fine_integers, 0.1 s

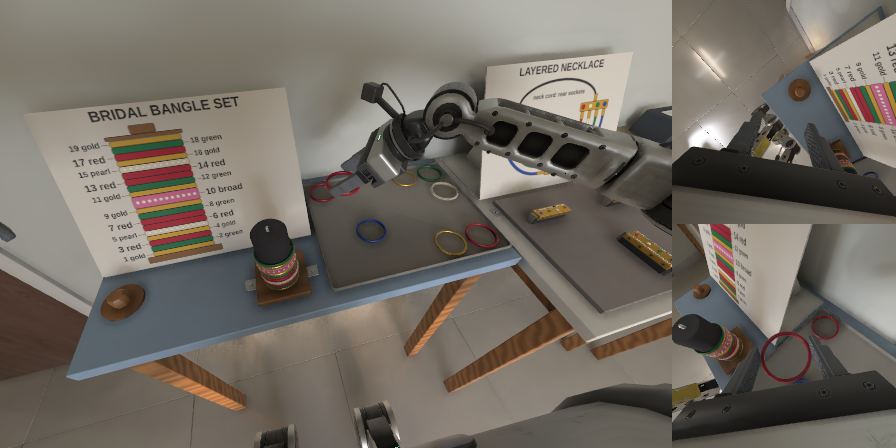R 493 -105 151, 34 62 -71, 88 -48 0, 67. L 357 354 227, 0 0 -100, 70 -71 0, 60. Base. Head -11 48. Camera 117 -16 452, 65 -13 -75, -20 -98 0
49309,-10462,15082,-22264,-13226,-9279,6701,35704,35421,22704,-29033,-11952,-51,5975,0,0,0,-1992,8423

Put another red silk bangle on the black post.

46051,-6491,16441,-21150,-14434,-8752,6198,35724,35427,22698,-29036,-11954,-55,5975,0,1,3,-1998,8421
